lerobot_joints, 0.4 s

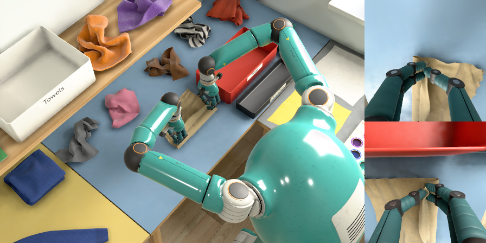R joints 118 64 -95 103 -82 73 61, 506 -164 34, -4 0 -100, -100 -3 4, 0, tips 0 -6 143, 12 8 145, -12 7 145. L joints 120 47 -92 96 -82 74 75, 504 49 34, -3 -1 -100, 100 3 -3, 0, tips 0 5 143, 12 -7 145, -12 -7 145. Torso joints 362. Base. Camera -223 768 1614, 39 -41 -82, -76 -65 -4
{"right_j1.pos": 118.0, "right_j2.pos": 63.8, "right_j3.pos": -95.2, "right_j4.pos": 103.2, "right_j5.pos": -81.5, "right_j6.pos": 72.5, "right_j7.pos": 61.0, "right_grip.pos": 0, "right_thumb_x.pos": 0.0, "right_thumb_y.pos": -6.3, "right_thumb_z.pos": 142.9, "right_index_x.pos": 11.5, "right_index_y.pos": 7.8, "right_index_z.pos": 144.9, "right_middle_x.pos": -11.5, "right_middle_y.pos": 7.4, "right_middle_z.pos": 145.2, "left_j1.pos": 119.6, "left_j2.pos": 46.8, "left_j3.pos": -92.0, "left_j4.pos": 96.2, "left_j5.pos": -82.3, "left_j6.pos": 74.1, "left_j7.pos": 75.5, "left_grip.pos": 0, "left_thumb_x.pos": 0.0, "left_thumb_y.pos": 5.3, "left_thumb_z.pos": 143.4, "left_index_x.pos": 11.5, "left_index_y.pos": -6.8, "left_index_z.pos": 145.1, "left_middle_x.pos": -11.5, "left_middle_y.pos": -6.5, "left_middle_z.pos": 144.9, "t1.pos": 361.5, "forward.pos": 0.0, "left.pos": 0.0, "turn_left.pos": 0.0}

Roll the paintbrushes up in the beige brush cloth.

{"right_j1.pos": 118.0, "right_j2.pos": 63.7, "right_j3.pos": -95.2, "right_j4.pos": 103.2, "right_j5.pos": -81.5, "right_j6.pos": 72.5, "right_j7.pos": 61.0, "right_grip.pos": 0, "right_thumb_x.pos": 0.0, "right_thumb_y.pos": -1.9, "right_thumb_z.pos": 140.6, "right_index_x.pos": 11.5, "right_index_y.pos": 3.6, "right_index_z.pos": 143.3, "right_middle_x.pos": -11.5, "right_middle_y.pos": 3.3, "right_middle_z.pos": 143.6, "left_j1.pos": 119.6, "left_j2.pos": 46.8, "left_j3.pos": -92.1, "left_j4.pos": 96.1, "left_j5.pos": -82.3, "left_j6.pos": 74.1, "left_j7.pos": 75.5, "left_grip.pos": 0, "left_thumb_x.pos": 0.0, "left_thumb_y.pos": -0.7, "left_thumb_z.pos": 140.5, "left_index_x.pos": 11.5, "left_index_y.pos": -1.8, "left_index_z.pos": 143.1, "left_middle_x.pos": -11.5, "left_middle_y.pos": -1.4, "left_middle_z.pos": 142.8, "t1.pos": 361.5, "forward.pos": 0.0, "left.pos": 0.0, "turn_left.pos": 0.0}
